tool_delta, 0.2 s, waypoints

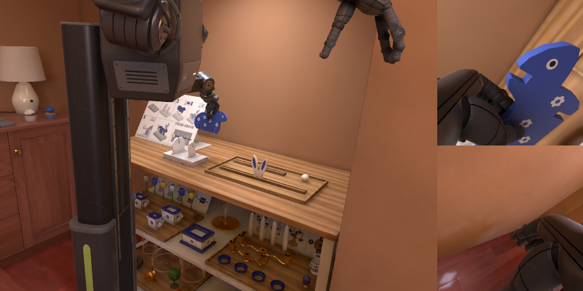R 220 1 536, 0 100 0, 99 0 -12, 81, tips 13 -10 103, 18 89 104, 3 90 105, -11 90 102, -24 88 86. L -24 323 1481, -21 97 11, -60 -4 -80, 3, tips 12 -30 104, 21 -44 106, 5 -46 105, -8 -35 47, -18 -35 43. Base. Camera 532, 1 29 96, 100 -5 0

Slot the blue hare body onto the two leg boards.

R500500500 L450545520499499500497t503483493i496510495m500508496r500501501l500500500 B500500500
